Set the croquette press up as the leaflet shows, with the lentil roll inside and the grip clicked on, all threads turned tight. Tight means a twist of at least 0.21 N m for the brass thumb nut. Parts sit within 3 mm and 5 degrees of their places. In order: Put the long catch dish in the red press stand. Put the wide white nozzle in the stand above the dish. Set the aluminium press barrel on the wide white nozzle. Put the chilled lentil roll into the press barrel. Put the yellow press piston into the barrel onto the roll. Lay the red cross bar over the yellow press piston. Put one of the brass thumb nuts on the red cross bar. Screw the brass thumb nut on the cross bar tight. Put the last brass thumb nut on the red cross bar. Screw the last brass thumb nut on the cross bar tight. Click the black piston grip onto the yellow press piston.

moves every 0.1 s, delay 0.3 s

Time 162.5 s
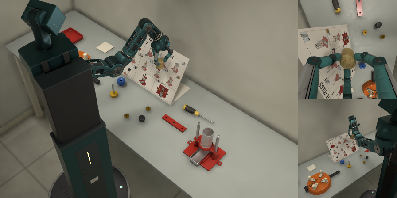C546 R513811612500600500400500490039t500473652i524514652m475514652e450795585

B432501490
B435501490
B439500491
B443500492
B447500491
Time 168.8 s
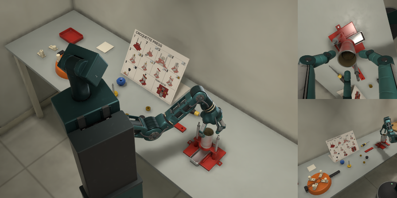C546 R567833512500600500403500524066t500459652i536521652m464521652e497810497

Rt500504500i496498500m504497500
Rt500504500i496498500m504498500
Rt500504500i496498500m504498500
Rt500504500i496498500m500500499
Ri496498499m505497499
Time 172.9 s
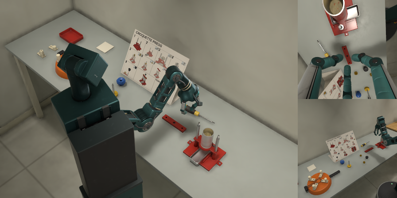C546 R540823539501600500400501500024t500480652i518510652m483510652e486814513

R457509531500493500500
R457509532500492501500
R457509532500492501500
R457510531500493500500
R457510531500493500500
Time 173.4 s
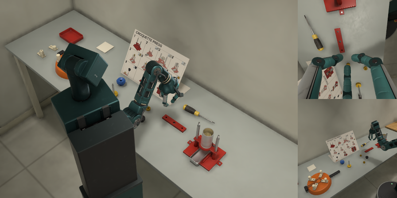C546 R518828557501600500401501486025t500479653i518510652m482511652e471820521

R458509532500492501500
R458509533500492501500
R458509533501492500500
R458510533501492500500
R459510533500492500500
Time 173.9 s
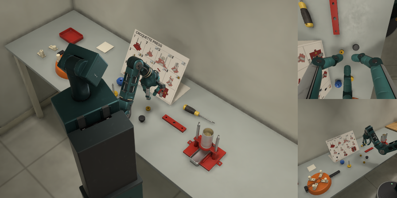C546 R495833574500600499404500472026t500479653i518510652m481511652e457822527

R459510534500492500500
R459511534501492501500
R460511534501492501500
R460511534501492500500
R460512534501492500500
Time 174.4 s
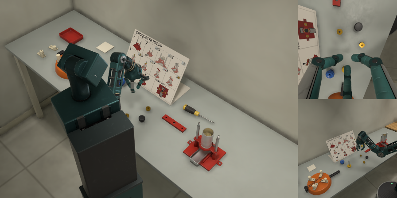C546 R475838590501600499408500460026t500479653i518510652m481511652e445820533

R461511533501492500500
R464510530501492500500
R471508524501493500500
R480506517501495500500
R488503510
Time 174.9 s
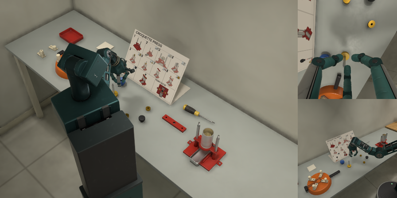C546 R452845610500600500416500445026t500479653i518510652m481511652e434814540

R495501503500499501500
hold
hold
R501500500
R501505500
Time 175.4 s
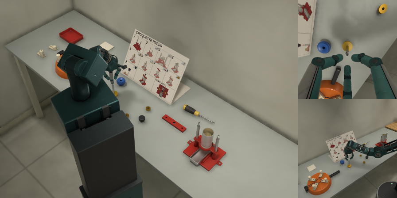C546 R442848618500600500421500439026t500479653i518510652m481511652e429808544

R500513500
R500519499
R500520500
R500519500
R500518500
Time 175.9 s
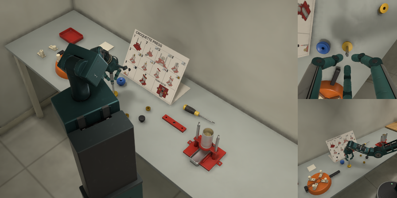C546 R442849618500600500421500439026t500479653i518510652m481511652e430809544

R500518500
R500518500
R500517500
R500514500
R500510499
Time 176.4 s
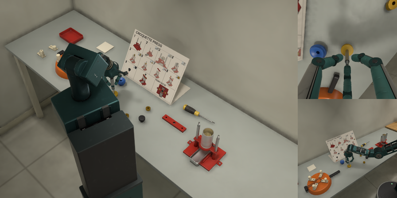C546 R442861618500600500421499439026t500479653i518510652m481511652e430811542

hold
hold
R500500500
Rt500506500i497498501m504498500
hold
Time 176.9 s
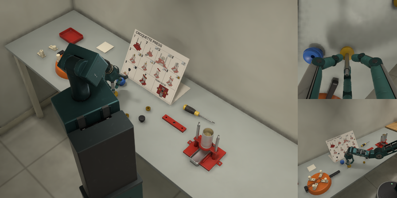C546 R442867618500600500421500439026t500479653i518510652m481511652e430812541

Rt500506500i496498500m504498500
Rt500506500i495497500m504497500
Rt500506500i495497500m504498500
Rt500504500i495497500m504497500
Rt500499500i495497500m501500500
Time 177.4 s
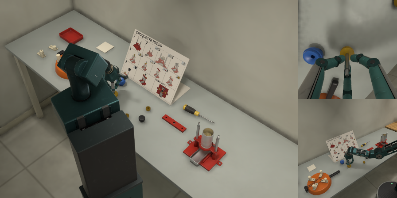C546 R442867618500600500421500439016t500485653i515508653m485509652e430812541

Rt500505497i495497497m505497497
Rt500512494i488493492m513493492
Rt500515493i485491490m516490490
Ri485491490
hold
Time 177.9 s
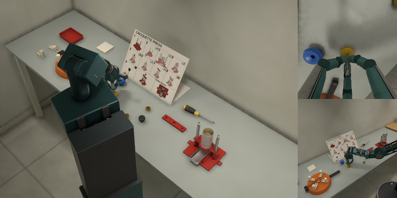C546 R442867618500600500421500439008t500489653i510506653m488507653e430812541

Rm516490490
Rt500513493i484491490m517490490
hold
R502495499500501500500i483491489m518489489
R507487496500503500500t500514492
R517480489500505500500i483490488m518489488
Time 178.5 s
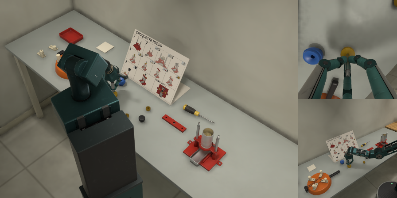C546 R442867618500600500421500439006t500491652i510506652m488507652e430812541

R528476481500507500500i482490488m519489488
R537475475500507500500t500516491i480489486m521487486
R541477472500507500500i480489486
R542478471500507500500i480489486m522487485
R542479470499507500500i480489486
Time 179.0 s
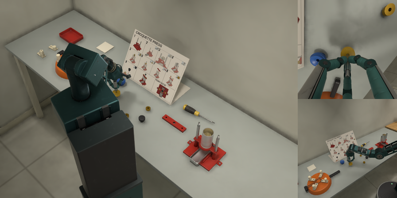C546 R449860614500600500417500445006t500491652i509505652m488507652e433815539

R542479470499506499500
R542479470499506499500
R542480470499507500500
R542480470499507500500
R541479469499506500500
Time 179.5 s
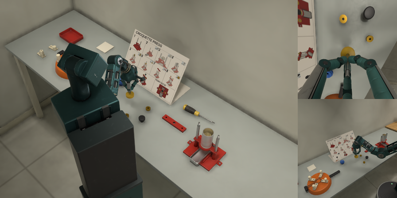C546 R471848598500600501411500455006t500491652i509505652m488507652e443821532

R541479469500506500500
R541479469500507500500
R541479469499507500500
R540478469499507500500
R540478469500507500500
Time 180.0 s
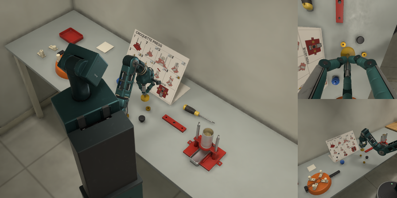C546 R493837582500600501406500466006t500491652i509505652m488507652e456821528

R540478469500507499500
R540478469499508499500
R539478469499508500500
R539479468500508500500
R540479468500508499500i479490486m522487485
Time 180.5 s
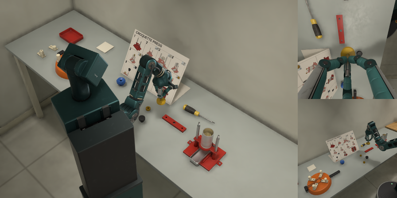C546 R514826565500600501402500479006t500491652i509505652m488507652e470817525

R539479468500509500500i479490486m522487485
R539480467500509500500i479490486m522486485
R539482466500509499500i479490486m522486485
R540484465500510499500i479490486m522486485
R540487464500510500500i479490486m522486485
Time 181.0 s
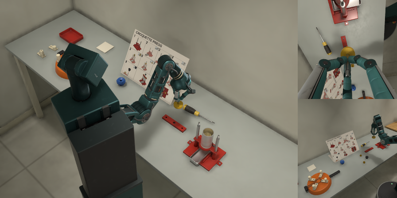C546 R533816550500600500400500492006t500491652i509505652m488507652e486808519

R538493462500510500500i479490486m522486485
R536501460500510499500t499516491i479490486m522486485
R531511461499509499500t499516491i479490486m522486485
R523520465500507499500t499516491i479490486m522486485
R514524473500505499500t499516491i479490486m522486485
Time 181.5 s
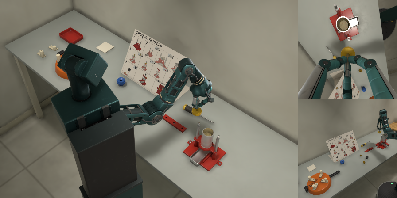C546 R556808529499600500401499512006t500491652i509505652m488507652e499798509

R506520483500503499500t499516491i479490486m522486485
R502512492t499516491i479490486m522486485
R500505497t499516491i479490486m522486485
Rt499516491i479490486m522486485
Rt499516491i479490486m522486485
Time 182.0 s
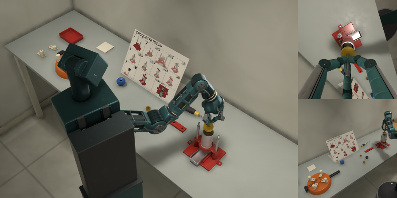C546 R567817512500600500403500524006t500491652i509505652m488507652e502802499

Rt499516491i479490487m522486485
R500502500t499516491i479490487m522486485
R500506499501500499500t499516491i479490486m522486485
R501508499502500499500t499516491i479490486m522486485
R500509499t499516491i479490486m522486485
R500510499t499516491i479491486m522486485
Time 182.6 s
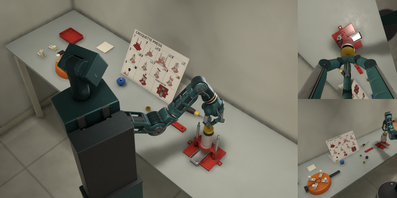C546 R567819512501600500403501524006t500491652i509505652m488507652e502803498

R500513500t499516491i479491486m522486485
R500514500t499516491i479491486m522486485
R499514500t499516491i479491486m522486485
R500509500t499516491i479491486m522486485
R500504500t499516491i479491486m522486485
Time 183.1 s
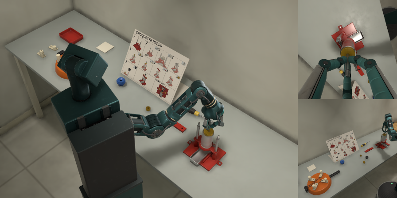C546 R568824511502600502403501524006t500491652i509505652m488507652e500807497

Rt499516491i479491487m522486485
Rt499516491i479491487m522486485
Rt499516490i479491486m522486484
R499500500t499508496i489495494m512492493
Rt500500501i499500500m501500500
Rt500499500i501500500m499500500
Rt500499500i501501500m499501500
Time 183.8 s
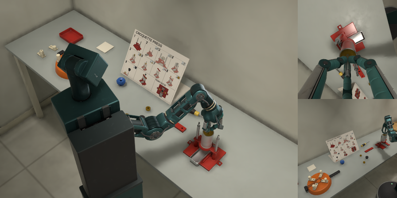C546 R568829511501600502403501524006t500491652i509505652m488507652e498809497

Rt500498499i501501499m499501499
Rt500498499i502501499m498501499
Rt500492500i506503500m494503500
Rt500493500m495503500
Rm498501500
